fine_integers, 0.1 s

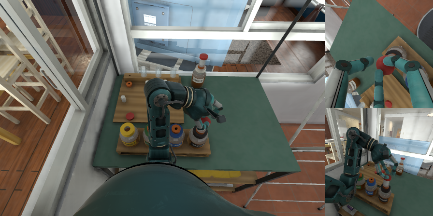R 366 -210 252, 1 -49 -87, -1 87 -49, 24, tips 0 -20 152, 17 10 152, -17 10 152. Base. Head -8 55. Camera 101 -10 729, 57 -8 -82, -14 -99 0
36608,-21031,25222,-174,30341,-8024,2358,0,-2049,15229,1702,982,15201,-1744,1007,15189,0,0,0,-1401,9609

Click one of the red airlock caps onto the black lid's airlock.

36605,-21025,24015,-173,30373,-7980,2498,0,-2090,15243,1814,990,15251,-1881,1028,15226,0,0,2,-1372,9612
